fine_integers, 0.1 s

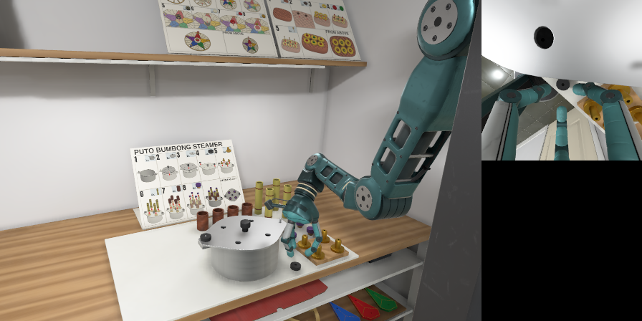R 386 147 74, -8 3 -100, 64 -76 -8, 42, tips 0 -29 152, 26 15 152, -25 14 152. Base. Camera -419 351 573, 96 -4 -28, -4 -100 2
38631,14705,7389,-28949,-10641,1071,4164,0,-2889,15191,2571,1484,15207,-2493,1439,15242,0,0,0

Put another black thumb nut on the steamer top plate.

38629,14758,6582,-28950,-10634,1071,4148,0,-2898,15190,2562,1521,15202,-2403,1414,15248,-1,0,-2
